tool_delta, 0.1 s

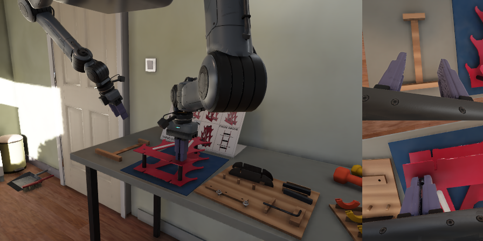R 12 304 739, 1 100 0, -85 1 53, 8. L -259 225 1003, 35 88 31, 67 0 -74, 53. Base. Camera 400, 1 24 97, 100 -4 0

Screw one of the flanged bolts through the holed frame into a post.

R502501500499501554492 L500500500
